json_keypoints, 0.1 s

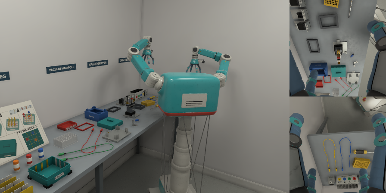R 456 -236 1219, 0 0 -100, 0 100 0, 126, tips 0 -73 123, 72 0 123, 0 72 123, -72 0 123. L 489 232 1293, -1 0 -100, 3 -100 0, 118, tips 0 66 124, 96 0 108, 0 -66 124, -96 0 108. Base. Camera -1523 669 1549, 94 -20 -27, -20 -98 4
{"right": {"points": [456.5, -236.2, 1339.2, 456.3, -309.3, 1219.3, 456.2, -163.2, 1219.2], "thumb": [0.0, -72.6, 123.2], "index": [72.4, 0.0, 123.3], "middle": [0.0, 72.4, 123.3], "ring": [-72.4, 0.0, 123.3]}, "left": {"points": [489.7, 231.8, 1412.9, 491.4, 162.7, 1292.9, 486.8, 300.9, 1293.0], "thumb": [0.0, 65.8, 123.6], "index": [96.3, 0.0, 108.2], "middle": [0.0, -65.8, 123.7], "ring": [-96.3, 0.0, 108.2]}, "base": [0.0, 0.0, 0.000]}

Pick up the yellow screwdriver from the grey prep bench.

{"right": {"points": [432.8, -245.7, 1317.8, 432.6, -318.7, 1197.8, 432.7, -172.6, 1197.8]}, "left": {"points": [490.5, 221.9, 1399.5, 501.1, 162.5, 1279.4, 478.3, 281.2, 1279.5], "thumb": [0.0, 56.8, 123.6], "index": [96.5, 0.0, 108.0], "middle": [0.0, -54.8, 123.7], "ring": [-96.5, 0.0, 108.0]}, "base": [0.1, 0.0, 0.000]}
